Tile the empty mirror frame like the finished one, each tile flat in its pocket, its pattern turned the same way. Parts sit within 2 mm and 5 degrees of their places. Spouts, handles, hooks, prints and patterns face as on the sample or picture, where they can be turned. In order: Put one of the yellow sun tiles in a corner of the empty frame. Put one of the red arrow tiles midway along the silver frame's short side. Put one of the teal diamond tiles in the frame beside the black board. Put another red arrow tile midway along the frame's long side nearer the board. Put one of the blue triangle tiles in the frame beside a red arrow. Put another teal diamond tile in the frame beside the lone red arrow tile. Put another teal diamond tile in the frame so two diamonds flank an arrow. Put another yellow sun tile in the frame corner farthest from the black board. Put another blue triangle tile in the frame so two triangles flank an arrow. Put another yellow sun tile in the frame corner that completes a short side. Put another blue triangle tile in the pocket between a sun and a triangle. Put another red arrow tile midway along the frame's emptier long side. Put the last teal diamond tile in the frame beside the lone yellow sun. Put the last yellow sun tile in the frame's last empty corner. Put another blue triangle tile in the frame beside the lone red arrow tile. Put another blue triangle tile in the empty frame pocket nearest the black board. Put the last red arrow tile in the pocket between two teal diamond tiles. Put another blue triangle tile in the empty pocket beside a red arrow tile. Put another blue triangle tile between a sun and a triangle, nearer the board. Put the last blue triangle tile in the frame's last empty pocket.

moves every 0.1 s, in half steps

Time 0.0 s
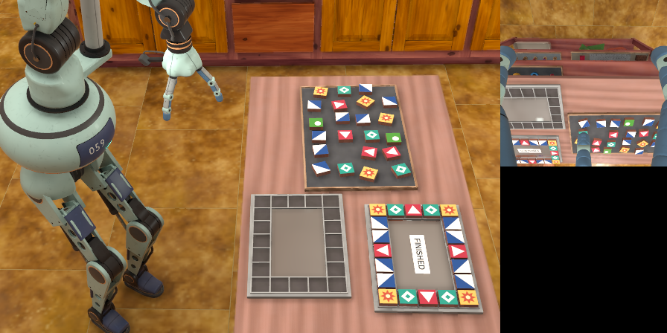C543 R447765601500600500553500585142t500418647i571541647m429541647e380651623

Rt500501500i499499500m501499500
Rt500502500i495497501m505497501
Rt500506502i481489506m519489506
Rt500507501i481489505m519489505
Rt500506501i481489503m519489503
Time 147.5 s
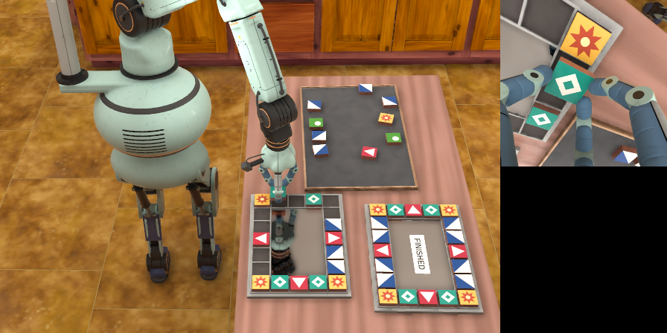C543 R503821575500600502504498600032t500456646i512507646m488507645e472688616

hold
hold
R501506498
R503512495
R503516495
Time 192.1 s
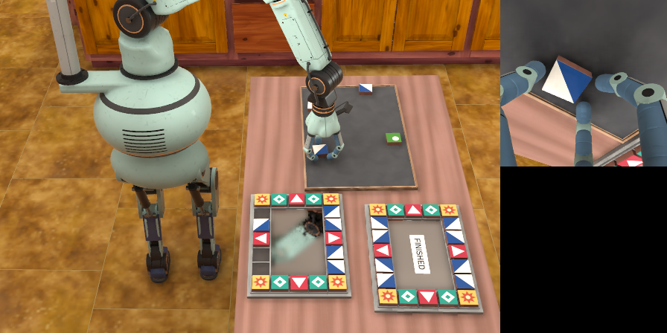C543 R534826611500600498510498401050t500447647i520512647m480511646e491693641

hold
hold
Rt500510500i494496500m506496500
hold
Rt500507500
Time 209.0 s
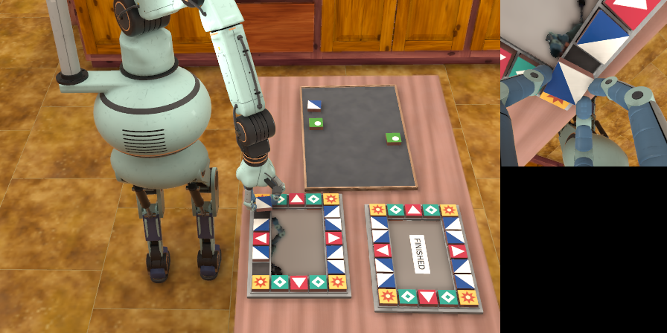C543 R487821560498600500400498495032t500456646i512507646m488507646e464689608

R488514486500520500500
R496508493498512500500
hold
hold
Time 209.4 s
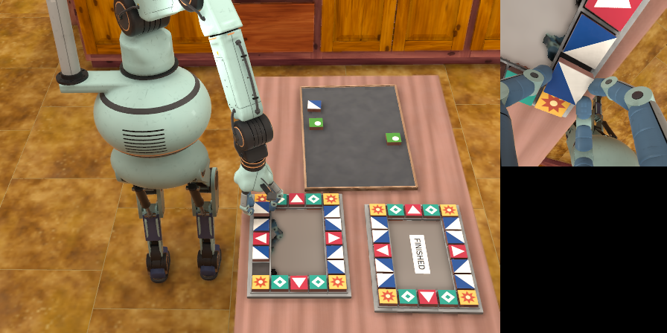C543 R487822559498600500400498503032t500456646i512507646m488507646e463690606

hold
R500508502
R500516502
R500516502
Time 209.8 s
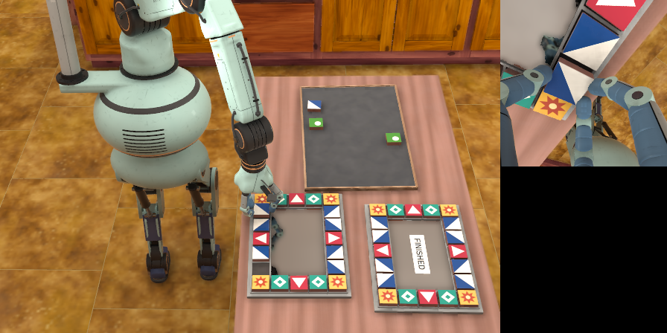C543 R487824559497600500400498503032t500456646i512507646m488507646e464691606

R502512500
R500510500
R500506500
hold
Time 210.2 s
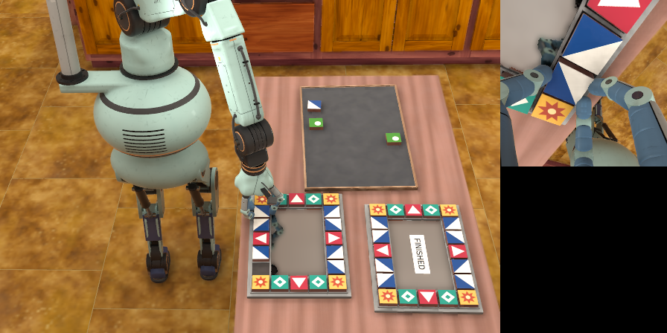C543 R487826559498600500400498503032t500456646i512507646m488507646e464693605

hold
Rt500491500i509505500m493504500
Rt500485500i508504499m492504499
Rt500480499i508505499m492504499
Rt500494499i506504500m495503500
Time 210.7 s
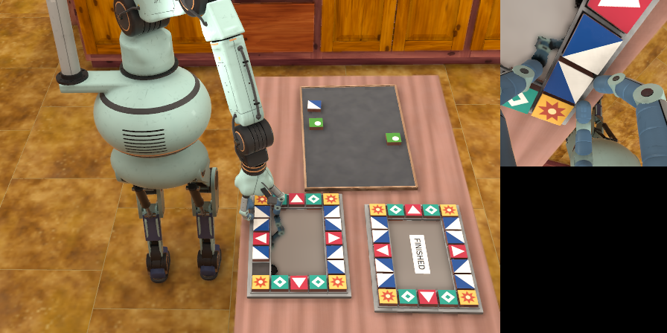C543 R487826559498600500400498503052t500441646i519511645m481511645e464693605

Rt500505500i502501501m498501501
Rt500509500i500500501m500500501
Rt500506501i498499501m501500501
hold
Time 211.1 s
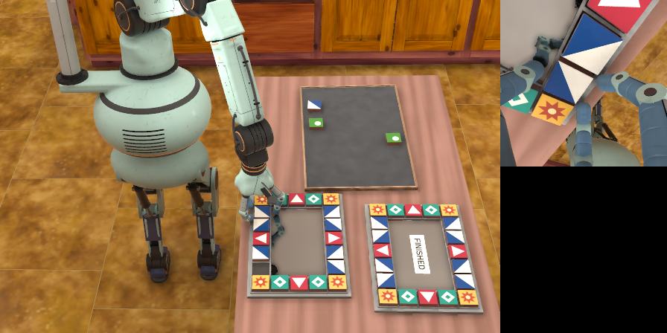C543 R487826559498600500400498503052t500446646i521512646m479512646e464693605

hold
hold
R500488500
R500474502500498500500
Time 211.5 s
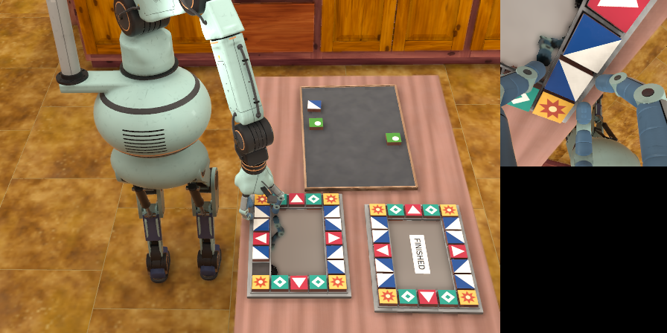C543 R487824559498600500400498502050t500448647i520512647m480512646e464692605

R504464509500492500500
R509462520500484500500
R519464543502474500500
R528466563502468500500
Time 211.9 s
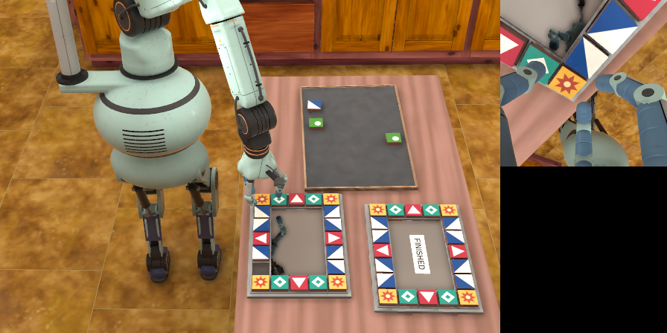C543 R490816566498600500401498488050t500448647i520512647m480512646e464685611

R536472578500466500500
R541478589500464500500
R544484594500464500500
R544488596502464500500
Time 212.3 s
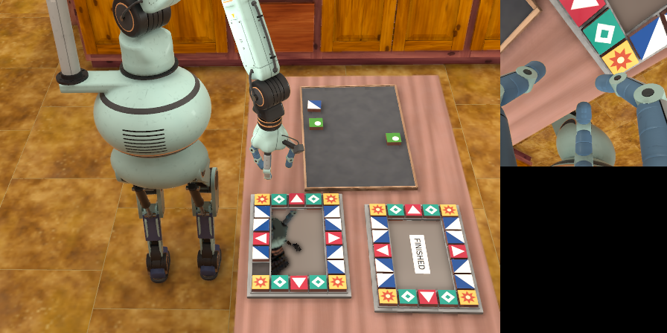C543 R499812586498600498408498461050t500448647i520512647m480512646e469678624

R544490594502464500500
R542494595500466500500
R544496596500464500500
R544498594502464500500
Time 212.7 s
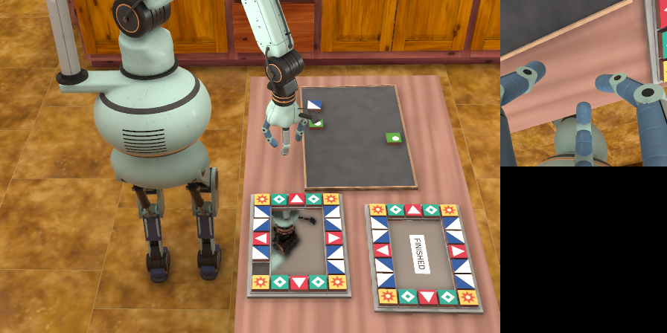C543 R509810606498600497422497438050t500448647i520512647m480512646e474675639

R542500595502466500500
R542502595502466500500
R544502596502464500500
R544504596502464500500
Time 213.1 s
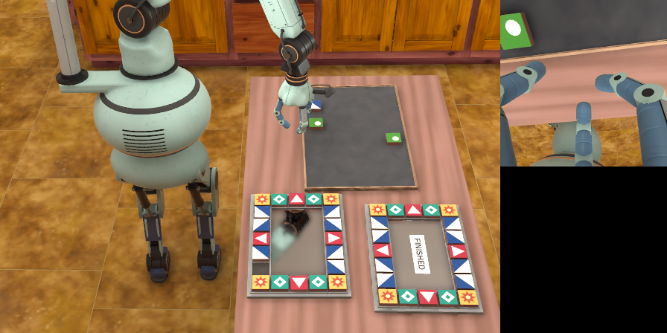C543 R518811627499600498441497419050t500448647i520512647m480512646e479674652

R542508595502464500500
R542510595502464500500
R544512592502466500500
R542516593502466500500
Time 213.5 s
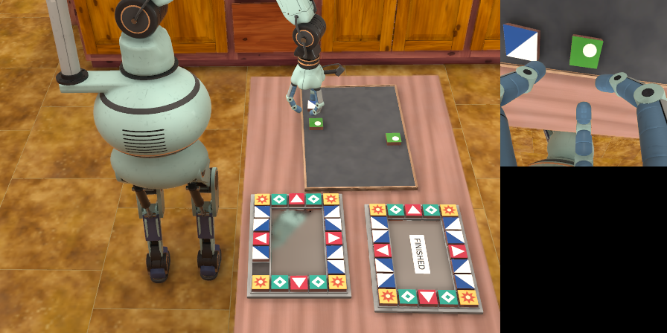C543 R527813648499600498465498406050t500448647i520512647m480512646e483677665

R536518578502464500500
R530520563500464500500
R518520541500472500500
R510520524502480500500
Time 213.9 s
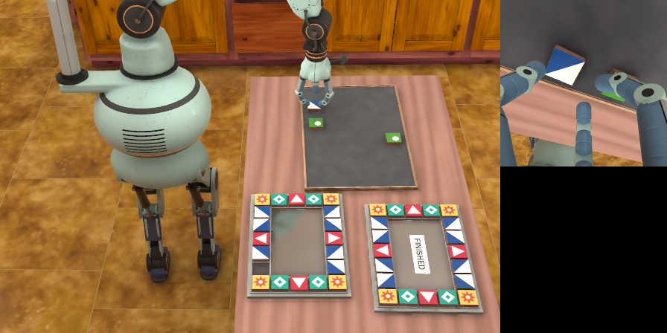C543 R533818660499600497488497401050t500448647i520512647m480512646e487681673

R505512511
hold
R500500500
hold
R500502500
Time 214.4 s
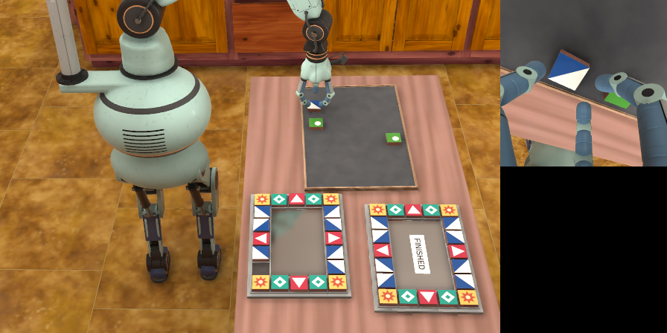C543 R533819661500600498490498401050t500448647i520512647m480512646e488683674

R500512500500498500500
R498524500
R498528500
R500526500
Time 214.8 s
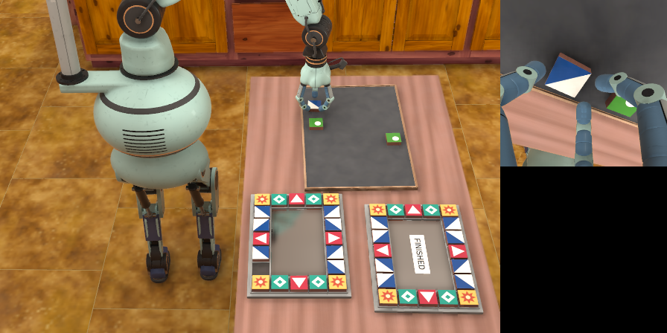C543 R533824661499600498491498400050t500448647i520512647m480512646e490685674

R500520500
R500512500
R500506500
hold
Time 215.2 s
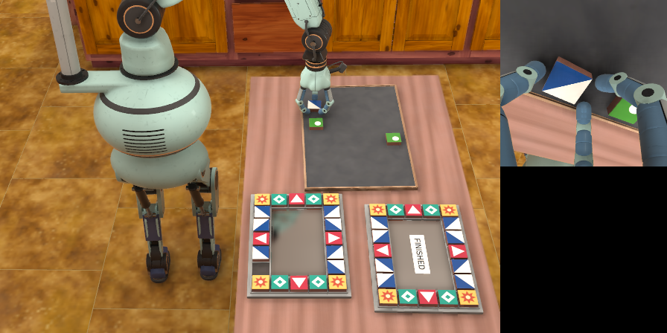C543 R533826661500600498491498400050t500448647i520512647m480512646e492687674

hold
Rt500509500i494496500m507496500
hold
Rm505497500
Rt500504500
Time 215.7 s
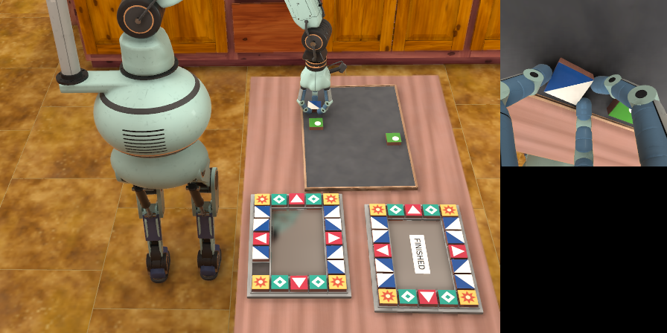C543 R533826661500600498491498400038t500455647i515509647m485509647e492687674

Rt500505499i497498499m502498500
Rt500506498i495497499m503497500
Rt500507498i495496499m504496500
Rt500508498i495495498m504495499
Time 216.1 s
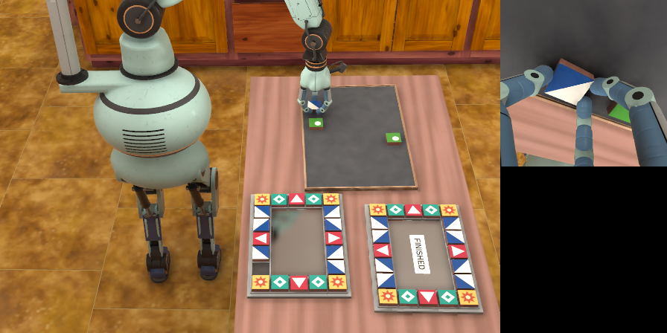C543 R533826661500600498491498400034t500456646i512509647m487508648e492687674

Ri496494497m504494497
Rt500508499i497493496m503494496
hold
hold
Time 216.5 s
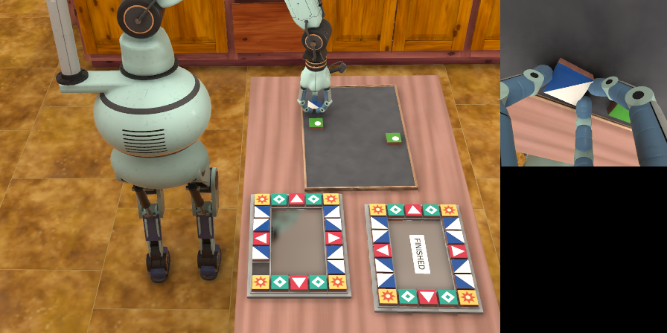C543 R533826661500600498491498400032t500456646i512507646m488507646e492687674

R500484500
R500470498
R494464485500506498500
R490468469500514500500
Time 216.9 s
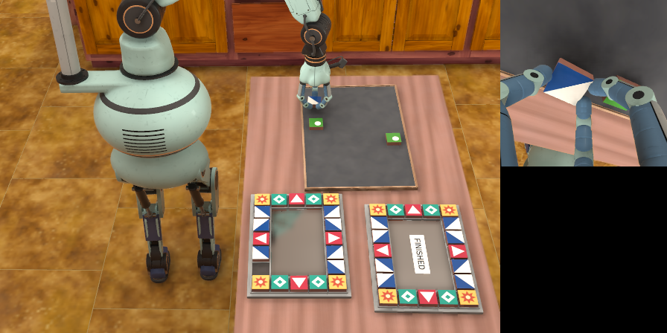C543 R532820659500600498488498401032t500456646i512507646m488507646e489684673

R483472447500520502500
R478476427500524500500
R472482410500528500500
R469486401500528500500
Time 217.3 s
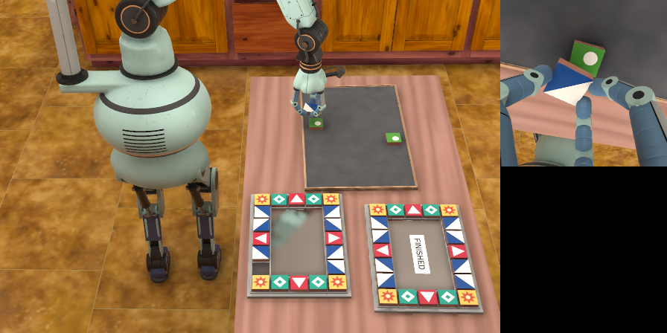C543 R527815642500600499469499405032t500456646i512507646m488507646e485679664

R468488395500528500500
R466490395498528500500
R466494397498528500500
R466496397498528500500
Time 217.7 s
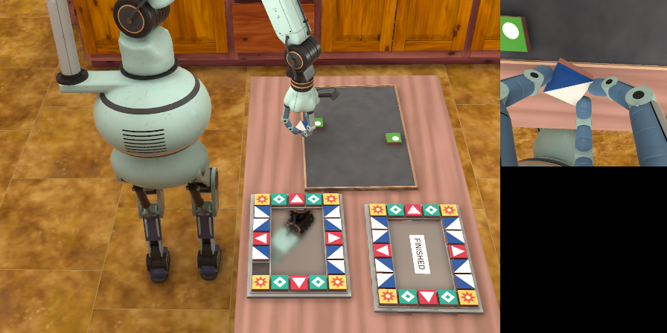C543 R520813619500600499450499414032t500456646i512507646m488507646e482678650

R468496395499528502500
R468498397499528502500
R466500397500528500500
R466498397500528500500
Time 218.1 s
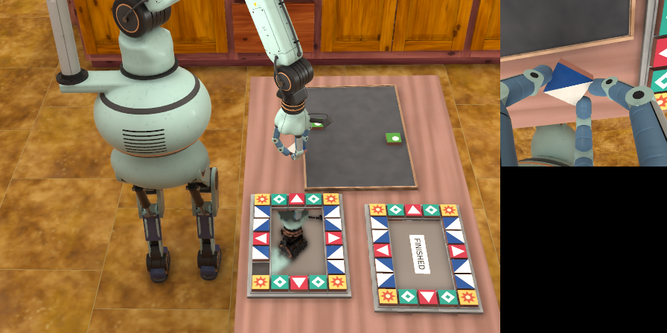C543 R512813597499600500432499426032t500456646i512507646m488507646e477679635

R468500397498528500500
R468502395498528500500
R468502397498528500500
R466502397498528500500
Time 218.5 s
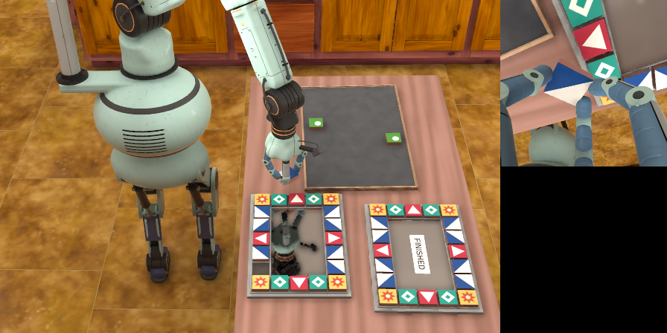C543 R505813574498600499418498442032t500456646i512507646m488507646e472684621

R466504397498528500500
R468504395498528500500
R468506397498528500500
R467508399500528500500
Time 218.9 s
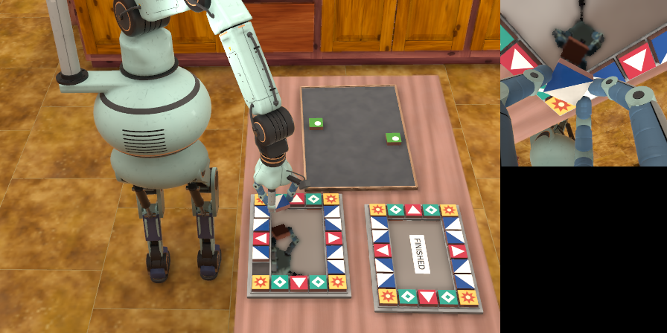C543 R498815551498600500408498461032t500456646i512507646m488507646e467691608

R467508399500528500500
R468510397498528500500
R468512397498526500500
R469514401498526500500
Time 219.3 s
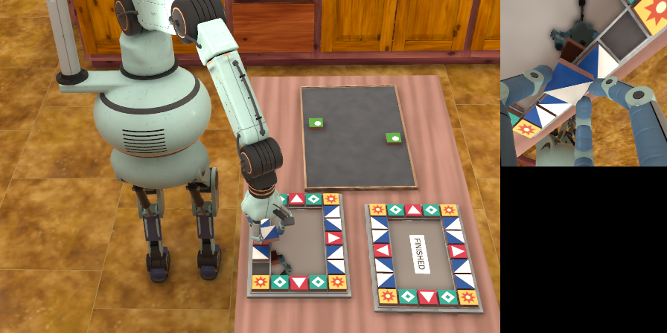C543 R490817528498600501402498481032t500456646i512507646m488507646e461704595

R472516414498528500500
R479518431498528499500
R486520452498522499500
R491518471498516500500
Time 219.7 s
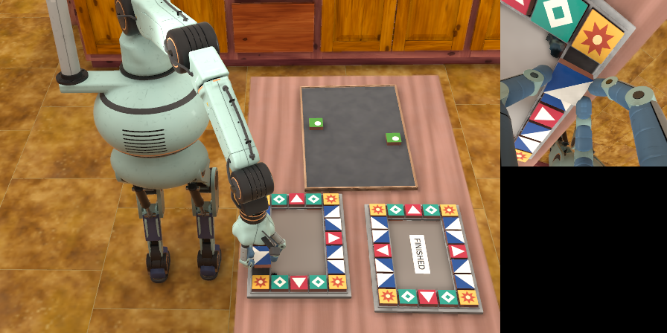C543 R486821515498600501400498500032t500456646i512507646m488507646e456719587

R497510486
hold
R500500500
hold
R500502500
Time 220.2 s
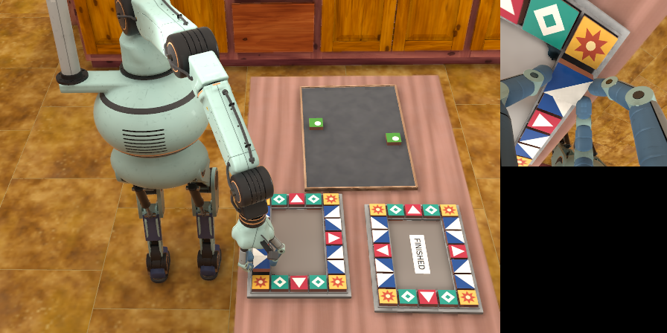C543 R486822514498600500400498502032t500456646i512507646m488507646e456721586

R498510500500502500500
R496516501
R496516499
R498512499
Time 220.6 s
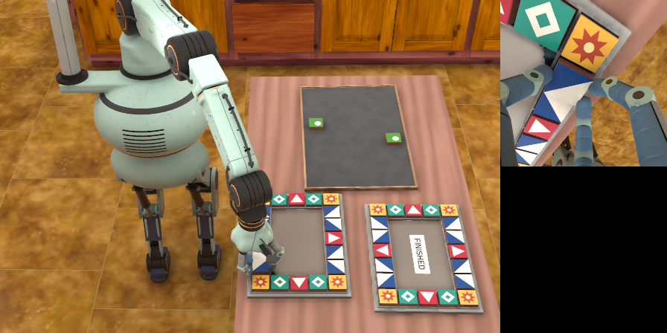C543 R485825514498600500400498503032t500456646i512507646m488507646e456723586

R500508500
R500506500
hold
R500500500
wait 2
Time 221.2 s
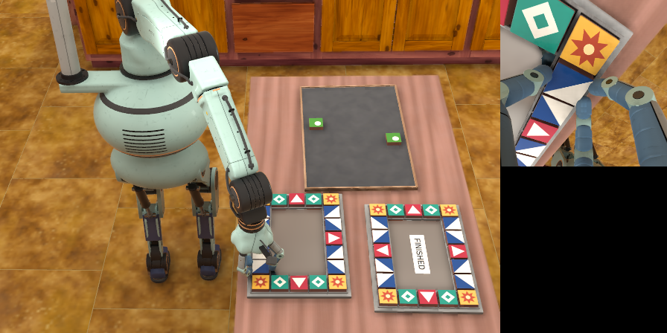C543 R485826514498600500400498503032t500456646i512507646m488507646e456724585

Rt500491500i509505500m493504500
Rt500485500i508504499m492504499
Rt500480499i508504499m492504499
Rt500494499i506504500m495503500
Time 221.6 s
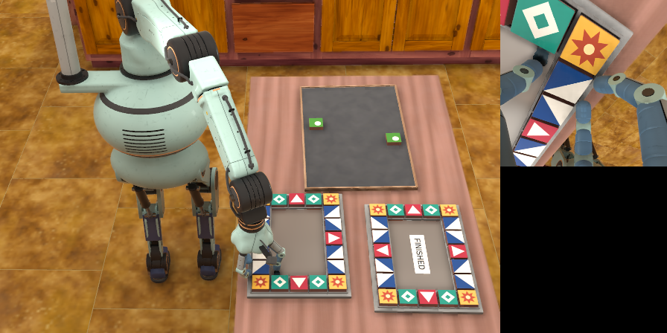C543 R485826514498600500400498503052t500441646i519511645m481511645e456724585

Rt500505500i502501501m498501501
Rt500509501i500500502m500500502
hold
Ri498499501
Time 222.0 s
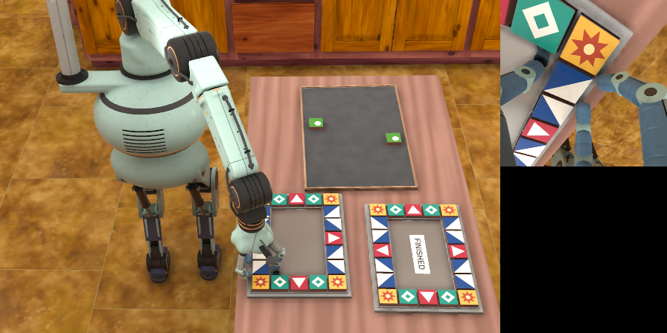C543 R485826514498600500400498503052t500447647i521512646m479512647e456724585

Rt500501500
hold
hold
R500488500
R500472500
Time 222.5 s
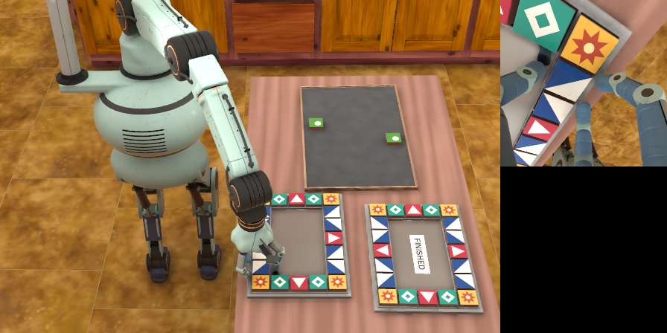C543 R485824514498600500400498503050t500447647i520511647m480511647e456723586

R500460502
R501452506
R502440518
R506428533
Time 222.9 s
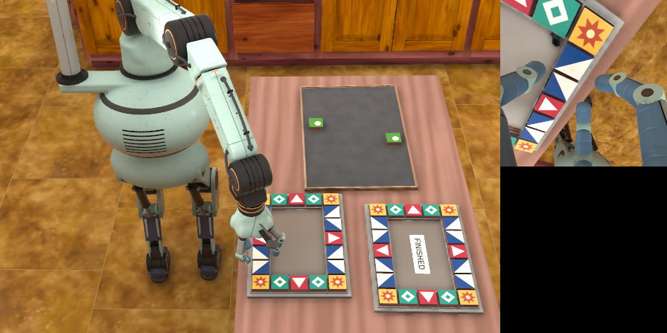C543 R486813517498600500400498503050t500447647i520511647m480511647e456714588

R509422553
R513426571501500498500
R517434584
R517446593
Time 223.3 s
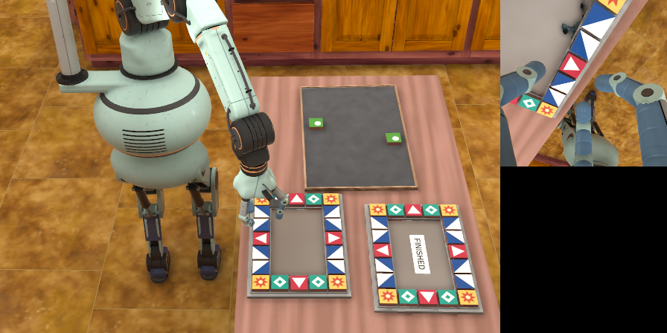C543 R489797533499600499400499503050t500447647i520511647m480511647e456693599

R518458597
R518466598
R519472602
R520476604
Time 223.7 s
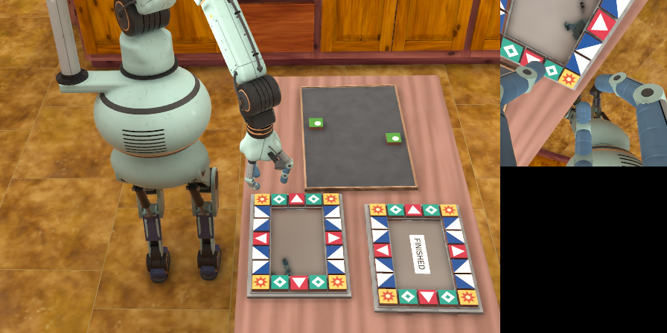C543 R493790555499600499400499503050t500447647i519511647m480511647e457678614

R520482604
R520486606
R518492605
R518494607
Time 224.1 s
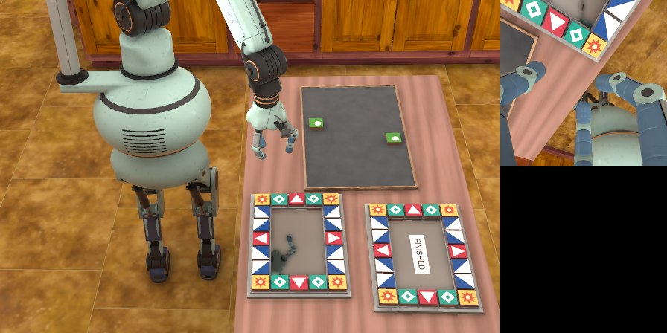C543 R497787578499600499400499503050t500447647i519511647m480511647e458668629

R520498606
R520502606501500498500
R520508606
R519512602
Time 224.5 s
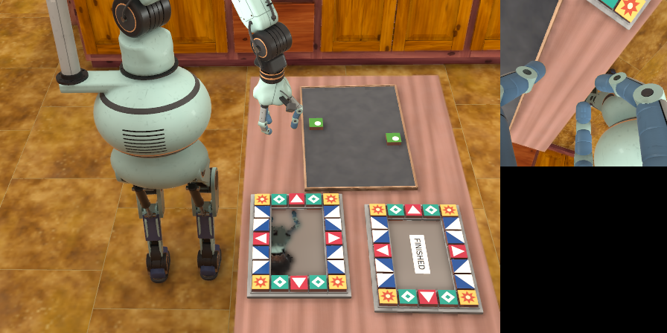C543 R501788601500600499400500503050t500447647i519511647m480511647e459663643

R515516587
R513520569
R509522545
R504520526
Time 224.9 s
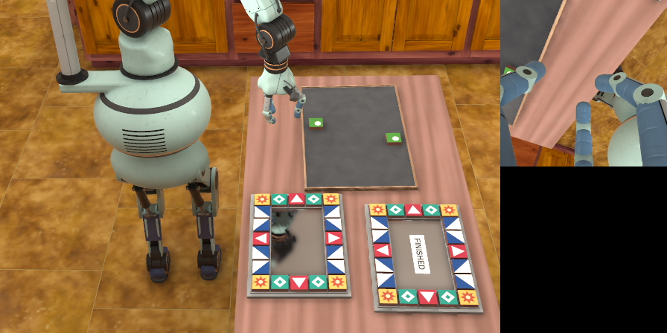C543 R504792615500600500400500503050t500447647i519511647m480511647e462662650

R501512512
R501504504
hold
hold
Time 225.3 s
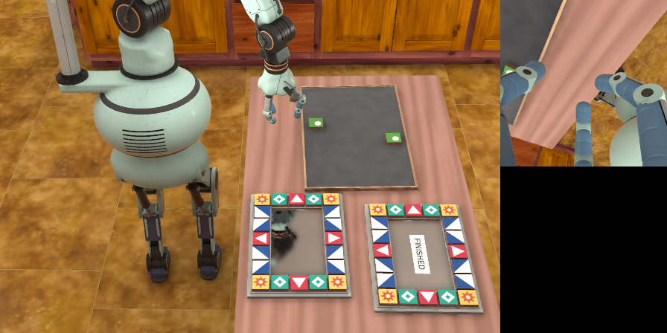C543 R504793616500600500400500503050t500447647i519511647m480511647e463662651

hold
hold
hold
hold
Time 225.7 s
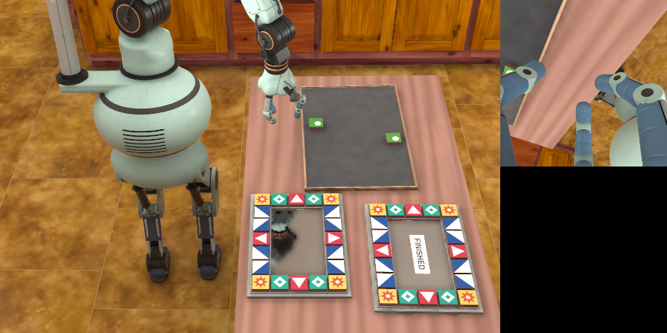C543 R504793616500600500400500503050t500447647i519511647m480511647e463662651

done
